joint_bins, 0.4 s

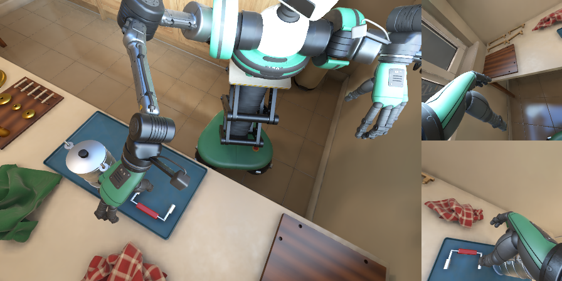R joints -37 134 45 78 83 -69 72, 652 -399 198, 3 -2 -100, 72 -70 3, 84, tips 15 -3 124, 23 96 126, 6 97 125, -10 40 66, -21 39 60. L joints 122 58 -68 127 88 -102 68, 416 152 299, 0 0 -100, -100 0 0, 96, tips 15 12 123, 21 -106 124, 4 -106 125, -13 -107 122, -28 -104 102. Torso joints 186. Base. Camera 757 -244 710, -49 4 -87, -5 100 7

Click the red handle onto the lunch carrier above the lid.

109 105 116 152 109 179 109 130 128 141 128 128 116 128 128 116 128 128 128 128 128 128 128 128 128 128 128 128 128 128 255 128 128 128 128 128 128 128 128 128 128 128 128 128 128 128 128 128 128 128
